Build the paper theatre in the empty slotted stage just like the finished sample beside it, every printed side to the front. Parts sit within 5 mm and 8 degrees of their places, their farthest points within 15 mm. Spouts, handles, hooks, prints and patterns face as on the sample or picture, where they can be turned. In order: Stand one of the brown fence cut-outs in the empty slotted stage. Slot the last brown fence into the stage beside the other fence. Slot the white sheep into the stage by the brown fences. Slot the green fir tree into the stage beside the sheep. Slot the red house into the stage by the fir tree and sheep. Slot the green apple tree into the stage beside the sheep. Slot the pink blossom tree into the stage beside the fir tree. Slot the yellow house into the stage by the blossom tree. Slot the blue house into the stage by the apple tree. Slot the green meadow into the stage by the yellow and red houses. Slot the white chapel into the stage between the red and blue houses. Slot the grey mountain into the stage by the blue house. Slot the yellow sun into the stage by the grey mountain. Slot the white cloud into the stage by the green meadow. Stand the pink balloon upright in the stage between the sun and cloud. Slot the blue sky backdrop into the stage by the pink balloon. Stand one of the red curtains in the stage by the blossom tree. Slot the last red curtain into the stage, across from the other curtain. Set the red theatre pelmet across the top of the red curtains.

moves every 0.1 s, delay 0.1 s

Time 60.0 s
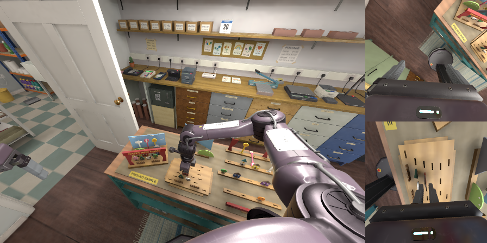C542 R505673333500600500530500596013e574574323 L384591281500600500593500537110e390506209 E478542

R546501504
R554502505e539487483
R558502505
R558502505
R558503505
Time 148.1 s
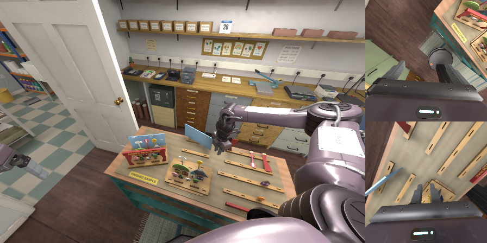C542 R555659354500600499545499411020e602559306 L384592281500600500593500537110e389506209 E478542

R561503508500478499500
R561506508500477500500
R562512508499477500500
R562520508500478499500
R558527508500478500500
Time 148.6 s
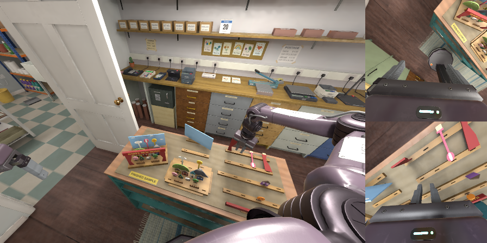C542 R589662358501600499578499438020e609560298 L384591281500600500593500537110e389506210 E478542

R554532508500479500500
R546535507500481499500
R534536506500485499500
R521533504500490500500
R511527502
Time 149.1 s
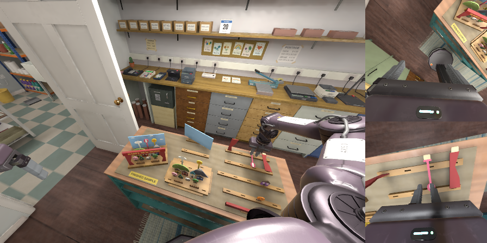C542 R613679360501600499595498468020e603567304 L383591281500600500593500537110e389506209 E478542

R504519503501499500500
R502511503
R501506503
R501504502
hold
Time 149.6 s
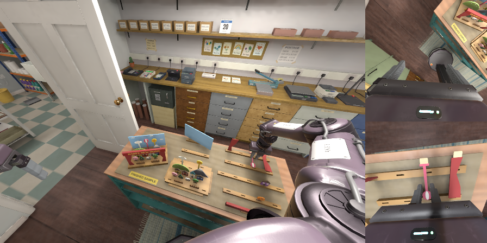C542 R615685360501600500596499470020e601569306 L383591281500600500593500537110e389506209 E478542

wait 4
R502504502
hold
hold
R501503503
hold
R501503502499500499500
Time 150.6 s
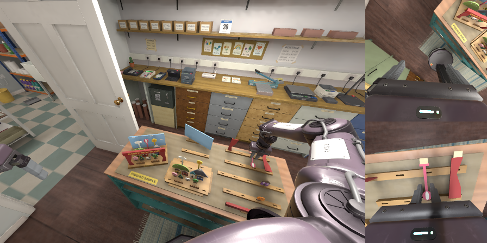C542 R615685360501600500595499470020e601569306 L383591281500600500593500537110e389506209 E478542

R501504502
R501507503499500499500
R502511502
R502512502
R502512502
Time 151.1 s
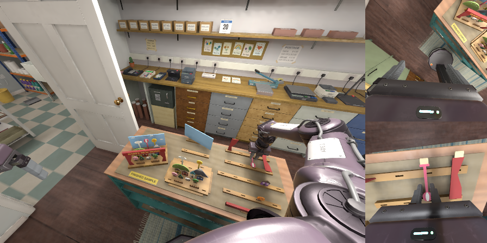C542 R615688360503600499595497470020e599572307 L383591281500600500593500537110e389506209 E478542

R502510503
R501508502
R501506502
hold
hold
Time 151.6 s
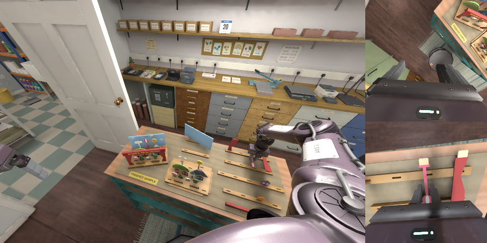C542 R615691360503600499596497471020e598573308 L383591281500600500593500537110e389506209 E478542

R502503503500500500480
hold
hold
hold
hold
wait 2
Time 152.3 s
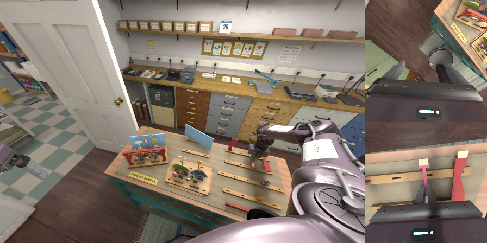C542 R615691360503600499596497471006e598573308 L383591281500600500593500537110e389506209 E478542

hold
R501499502
R501492502
R500479501
R496467499500498500500 L501501502500500500460
R487461494500495500500 L503502502500500499460
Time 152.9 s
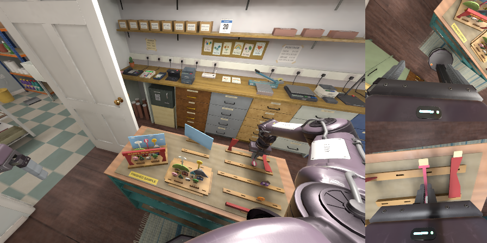C542 R614681359503600500596497472006e603566303 L383592281500600500593500537110e389506209 E478542

R477459488499492500500 L505504502501500498460
R465462482499490501500 L512510502503499496500
R455468476499488501500 L520516503505498493500
R448481473499486500500 L528522504507497490460
R446493472499486500500 L533525505509496488460
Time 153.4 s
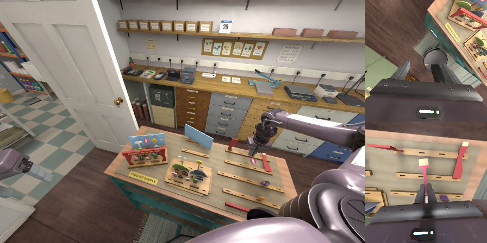C542 R593661348503600500600497492006e614559289 L392598281511599508591487539070e383513205 E478542

R445500471499486501500 L536526506509496487460
R445503471499486501500 L537526506509497486470
R446503471499486501500 L537527506510497486500
R446503471499486501500 L536527507510496487500
R448502471499487501500 L534525507509496488500
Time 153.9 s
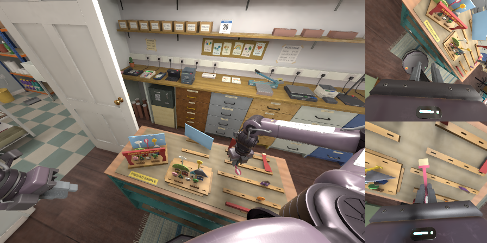C542 R562660331502600500598498519006e613560292 L412612283535590527581457540026e374536194 E478542

R449502472500487501500e485500524 L534524507509497488500
R449503472500487501500 L536524509509497487500e501592476
R447502472499487501500 L537525510509497487500e512601478
R446502471499486501500 L536526510509496487500e524591477
R446502471499486501500 L537526509509496486500e530567474
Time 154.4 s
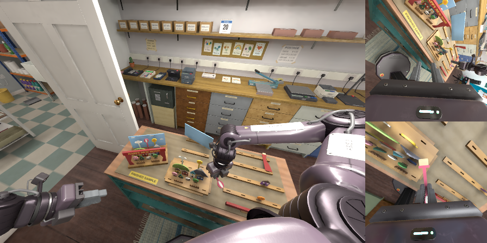C542 R533660314501600501590499544006e600561309 L431625284553572545564432535026e377576185 E478542

R446502471499486501500 L536526507509496487500
R446502470499486500500 L536525506509496487500
R447501471499487500500 L536524505509496486500
R449502473500487501500e425502525 L535525504509496486500
R458502478500488501500e431493517 L534525505510496487500
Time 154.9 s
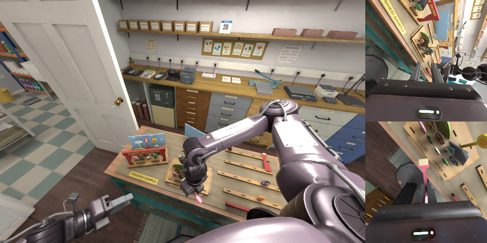C542 R503660297501600500575499566006e566565327 L451638286565548559542413525026e394599174 E478542

R469501483499490501500e445494508 L534525504510496487500
R481501490499493501500 L535524503509496486500
R492502496 L535524504509496486500
R498502500500499500500 L534525504509497487500
R500502502500499500500 L532524503509497488500
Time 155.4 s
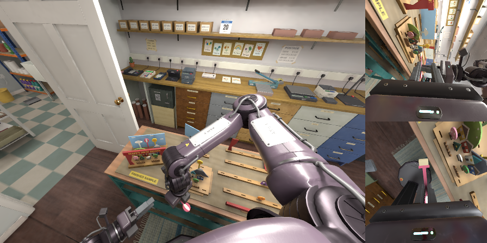C542 R493660291500600500567500574006e552564329 L470651287569518570516402509026e414612171 E478542

L527521502508497489500
L521517502506497491500
L514511502504498494500
L508506501
L503504501500500499500
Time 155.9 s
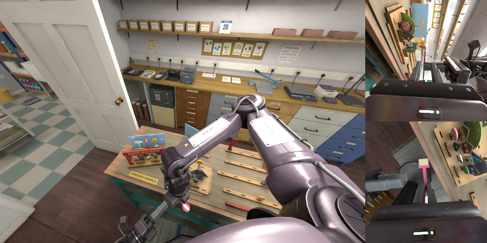C542 R493660291500600500567500574006e552564329 L480658287567500574501400499026e423618173 E478542

hold
hold
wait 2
R500501502 L501502502
L501503503
hold
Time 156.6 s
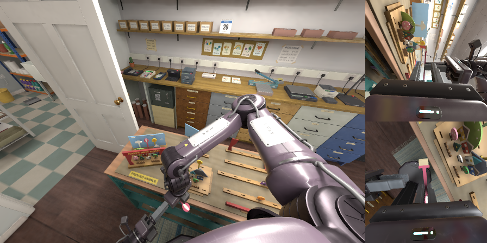C542 R492660291500600500567500574006e552564329 L480659288567500574501400499026e424619174 E478542

R501501502 L501502502
hold
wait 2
L502501503
L504501506
L507502508499500499500
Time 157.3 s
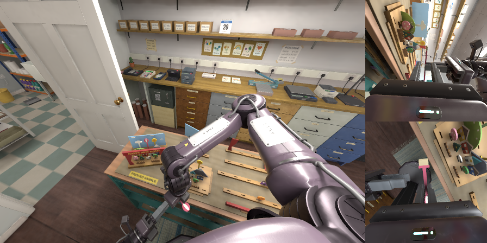C542 R493660291500600500567500574006e552564329 L481659289567500574501400499026e424619175 E478542

L509502511
L511501514499500499500
L512501515499500499500
L512501514498500499500
L510502511
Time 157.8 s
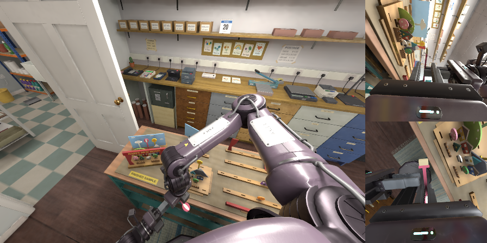C542 R492660291500600500567500574006e552564329 L487659295567500574498400501026e428623179 E478542

L508501509
L505502506
hold
L501502502500499499500
L501501502500499499474
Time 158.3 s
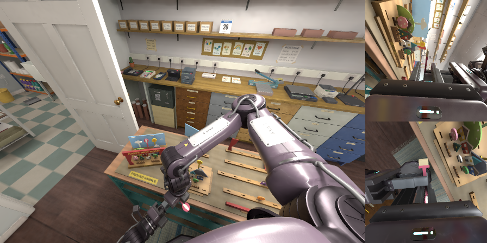C542 R492660291500600500567500574006e552564329 L489659297567500574498400502026e430624181 E478542

hold
hold
hold
hold
L500502501
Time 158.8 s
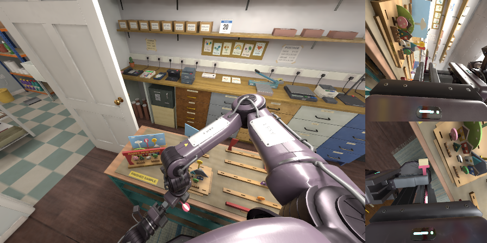C542 R492660291500600500567500574006e552564329 L489659297567500575498400502004e430624181 E478542

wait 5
R501503502500500500513
hold
hold
hold
hold
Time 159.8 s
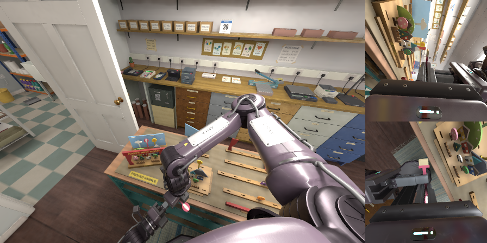C542 R492660291501600499567500574008e551564329 L489659297567500575498400501003e430624181 E478542

hold
hold
R501500502
R500497502
R500490502e490486502
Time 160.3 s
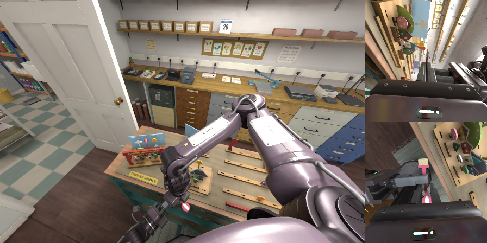C542 R492659291500600500567500574019e552563329 L489659297567499575497400502003e430624181 E478542

R501483501e487476501
R501476501500501500500e488472500 L500502502499500500500
R501471502500502500500e491466499 L501502502498500499500
R500469503500507500500e493468498 L501501501495500495500
R499470503500515500500e494468497 L501501501490500489500
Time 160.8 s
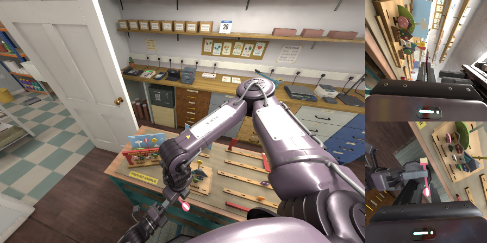C542 R492645292500600500571500571019e552548329 L489659297567500575494400505003e430624181 E478542

R498475504499525500500e492472495 L501502501484500482500
R497482505499532500500e491475495 L500502502478500476500
R496490506500537500500e488480496 L500502502475501473500
R497496506500540500500e489491498 L500502502474500472500
R496499506499541500500e490500500 L501502502473500471500
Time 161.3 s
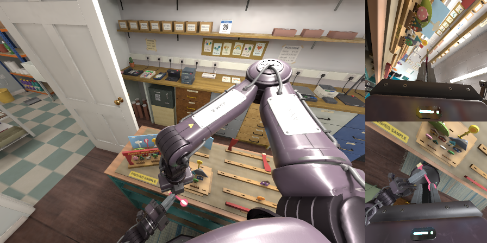C542 R490635293500600500599500516019e552538327 L489659297567500574453423543003e437625180 E478542

R496501506499541500500e490503501 L501501501473500470500
R497502506500540500500e486493498 L501501501474500471500
R497502505500538500500e485490497 L501502502475500472500
R497501505500533500500e488496499 L500502501478500476500
R497501504500526500500e489500500 L500502501482500481500
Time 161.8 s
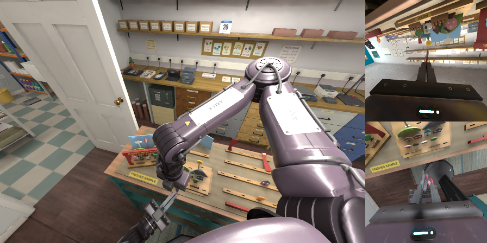C542 R488635295500600500584500446019e550537327 L489659297567500574427485566003e445626181 E478542

R499502504500516500500 L501502502489500488500
R500502503500508500500 L501502502495500495500
L501501502498500498500
hold
hold
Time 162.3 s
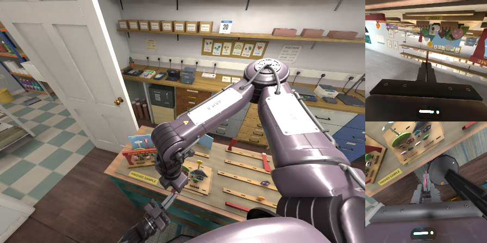C542 R487635296500600500574500433019e550538327 L489659297567500574426501567003e446626181 E478542

R501505502499501500500
R500509502
R500513502
R501516502500500500500
R500515502
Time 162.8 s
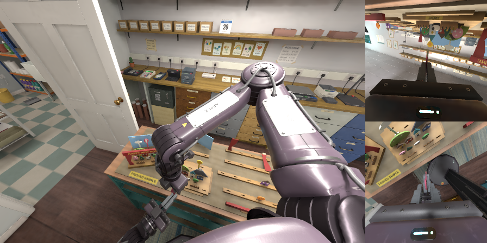C542 R487640296500600499573499432019e549541328 L489659297567500574426501567003e447626181 E478542

R500512502
R501508501
R501504501
hold
R501502502500500500481
hold
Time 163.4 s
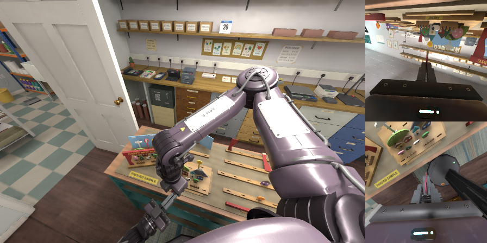C542 R487643296500600500573500432019e548543328 L489659297567500574426501567003e446626181 E478542

hold
hold
hold
hold
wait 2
L500502501500500500520
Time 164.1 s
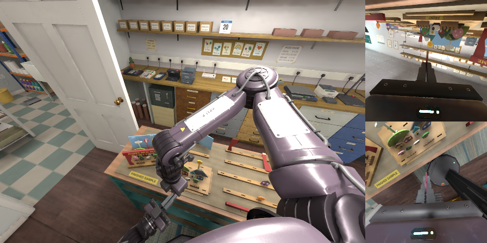C542 R487643296500600500573500432002e548543328 L489659297568500574426501568003e446626181 E478542

hold
hold
hold
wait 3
L500501500
L497501497
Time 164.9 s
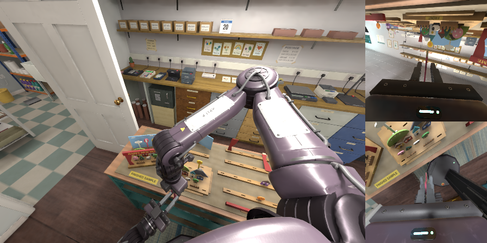C542 R487643296500600500573500432002e548543328 L489659297567500574426501567023e446626181 E478542

L493502493
R501501502500499500500 L488502488
R501501503500496500500 L484501484
R503502508500489500500 L482501481
R507502516500478500500 L480501480
